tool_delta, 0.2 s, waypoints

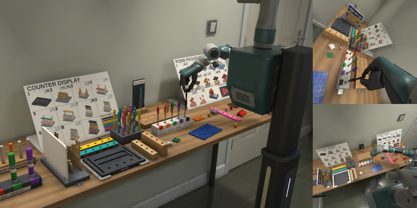R 173 589 1695, -7 99 8, -96 -5 -26, 0, tips 15 37 124, 16 56 125, 6 44 72, -10 41 64, -21 39 58. Base. Camera 785, 1 37 93, 100 -4 0

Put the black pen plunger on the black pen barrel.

R500499502500500500500t500502499i500498499m499500500r500500500l500500500 B500499500
